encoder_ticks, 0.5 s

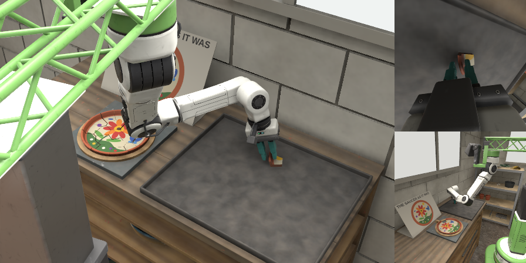R joints -43 33 87 95 -43 -81 -57, 713 -220 885, 5 -29 -95, 17 -94 30, 23. Torso joints 593. Base. Camera -504 -438 1970, 72 27 -63, 36 -93 1
1556,2428,3033,3128,1559,1121,1401,23,593,0,0,2048

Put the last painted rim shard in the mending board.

1559,2426,3032,3123,1561,1126,1403,0,593,0,0,2048
